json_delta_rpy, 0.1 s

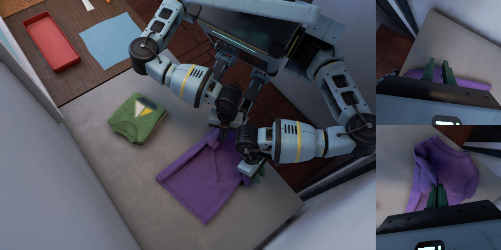R 414 127 868, 11 13 -99, -36 93 8, 2. L 485 309 870, 6 47 -88, 99 -14 -1, 20. Base. Camera 847 218 1827, -37 -21 -90, -54 84 2

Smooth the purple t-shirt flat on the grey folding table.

{"right": {"position": {"x": -2.2, "y": -7.5, "z": 6.0}, "rotation": {"roll": -0.4, "pitch": 1.1, "yaw": -4.0}, "grip": 0.00}}
